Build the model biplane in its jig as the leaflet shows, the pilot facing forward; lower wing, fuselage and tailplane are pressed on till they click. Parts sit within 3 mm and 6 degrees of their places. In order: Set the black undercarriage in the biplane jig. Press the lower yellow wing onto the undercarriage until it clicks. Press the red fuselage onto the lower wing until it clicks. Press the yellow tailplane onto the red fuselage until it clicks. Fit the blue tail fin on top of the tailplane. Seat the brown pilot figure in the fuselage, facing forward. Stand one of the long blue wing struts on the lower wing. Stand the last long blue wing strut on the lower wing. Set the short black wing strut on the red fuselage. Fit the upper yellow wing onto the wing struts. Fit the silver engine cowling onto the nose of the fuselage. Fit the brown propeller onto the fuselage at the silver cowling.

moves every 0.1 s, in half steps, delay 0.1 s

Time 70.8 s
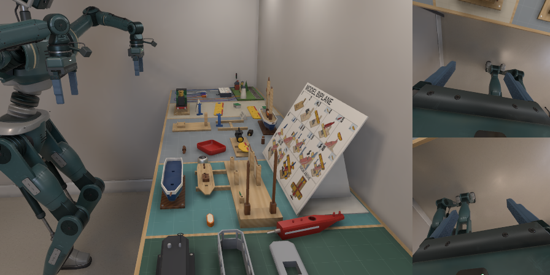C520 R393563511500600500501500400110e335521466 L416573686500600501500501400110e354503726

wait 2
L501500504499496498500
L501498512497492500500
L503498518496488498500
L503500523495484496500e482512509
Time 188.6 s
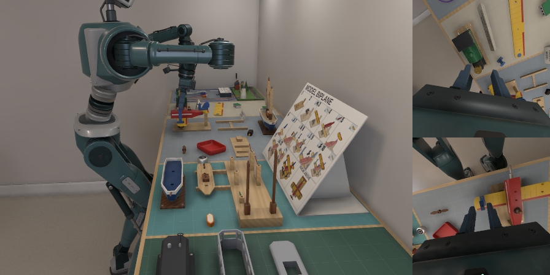C520 R474592604481598501494498600026e513532533 L478579695499600500575501433046e413540727

R543454444499500496500 L557554439500558497500
R555460430501500494500 L553562444499552498500
R562466423501500494500 L546570452500546500500
R565472420500500493500 L532570466500534500500
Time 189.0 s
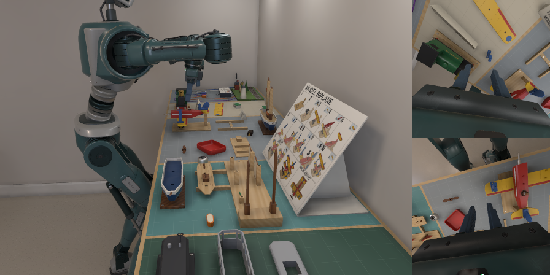C520 R484584592484599501494498600026e510527520 L488591684499600500546500411046e424545723

R564476419498500494500 L519564478499520498500
R564476419500500493500e449494416 L509548488500510497500
R567478419500500493500e446494423 L502530496
R567480419500500493500 L500512500500500500500e498500501
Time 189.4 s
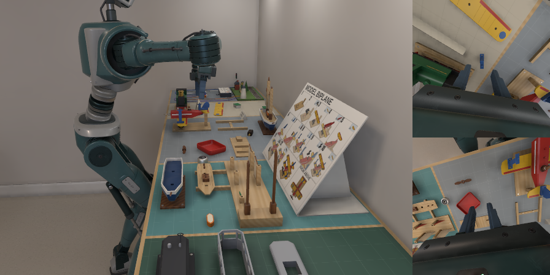C520 R499578574490599501494498600026e500526500 L492603680500600500533500406046e429551720

R567480419498500491500 Le501494502
R567480419498498491500
R565482420500500493500 L500500500
R560486427500500493500
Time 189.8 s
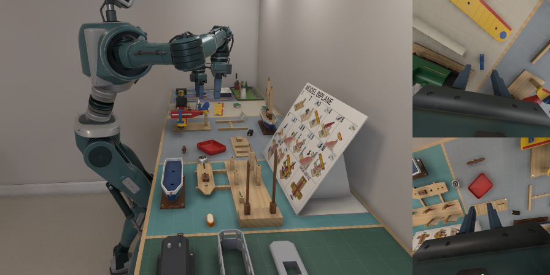C520 R516573554496600501494499600026e486527485 L492604680500600500533500406046e430551720

R553488437
R537492457499500496500
R522496473
R510498487
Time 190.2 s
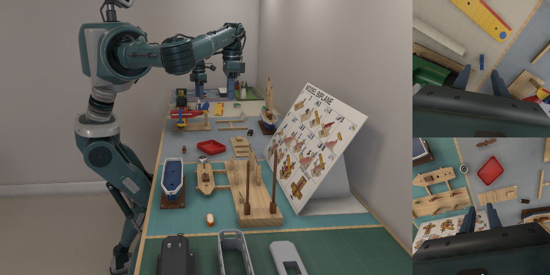C520 R524571544499600500494500600026e482528481 L492604680500600500533500406046e430551720

hold
hold
hold
hold
L500502500500496500480
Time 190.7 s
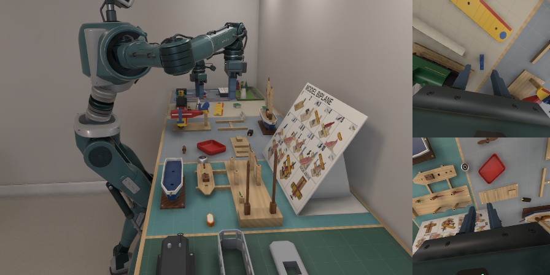C520 R525571543499600500494500600026e482528481 L492604680500600500533500406046e430551720

L499506498500490500500
L498512497500480500500
L498518497500472497500
L498540497500474497500
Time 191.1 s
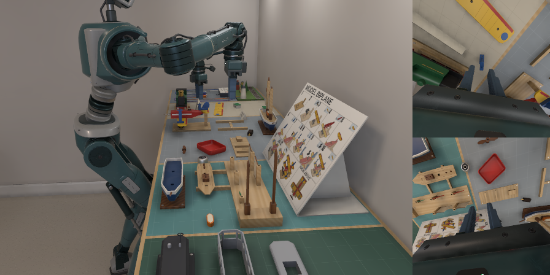C520 R525571543499600500494500600026e482528481 L492606679500600500541500409027e429552720

L499560498500482500500
L499570498500490500500
L500566500
L500550500
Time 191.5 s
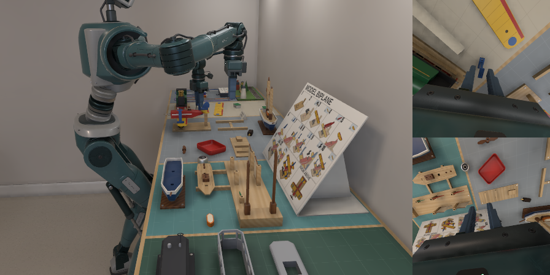C520 R525571543499600500494500600026e482528481 L491617679501600500554500416026e429557718

L500530500
L500514500
hold
hold
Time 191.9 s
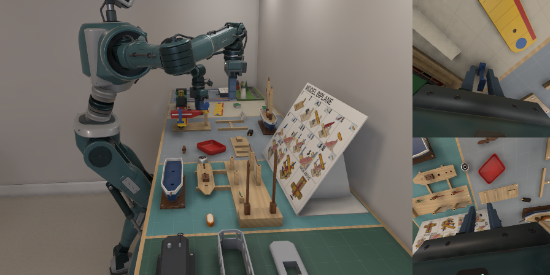C520 R525571543499600500494500600026e482528481 L491625679501600500554500416026e428560717

hold
L500502500
L500506500
L500508500
L500508500
L500508500
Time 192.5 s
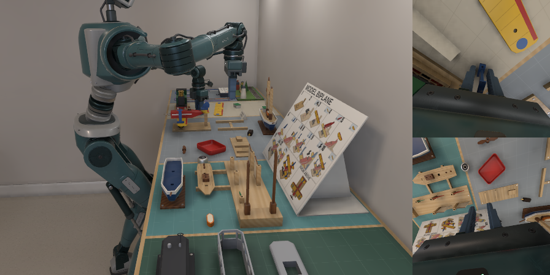C520 R525571543499600500494500600026e482528481 L491626679501600500554500416026e428560717

L500508500
L500508500
L500500500
hold
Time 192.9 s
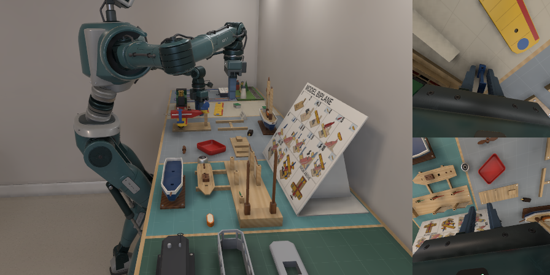C520 R524571543499600500494500600026e482528481 L491627679501600500554500416026e428561717

hold
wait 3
L500498500
L500498500500500500493
L500498500
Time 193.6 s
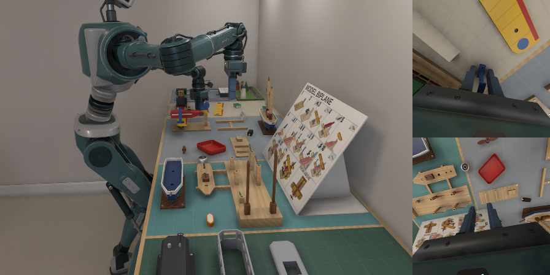C520 R525571543499600500494500600026e482528481 L491626679501600500554500416022e428561717

L500498500500500500493
L500498500500500500493
L500500500500500500494
hold
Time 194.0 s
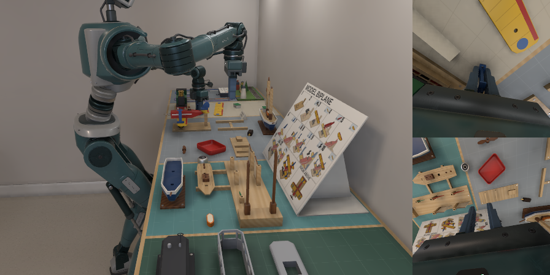C520 R525571543499600500494500600026e482528481 L491626679501600500554500416014e428561717

hold
L500500500500500500495
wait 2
L500488500
L499474498
L496450495500502500500
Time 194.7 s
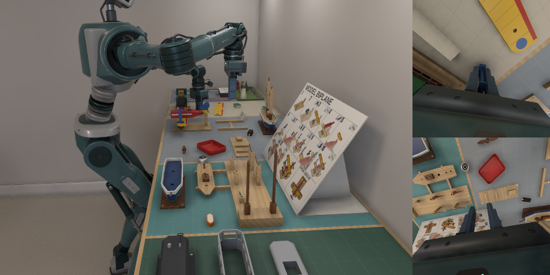C520 R525571543499600500494500600026e482528481 L491624679501600500554500416013e428560717

L490432487500508500500
L478426471500516503500
L466430455500522503500
L455444441500528500500
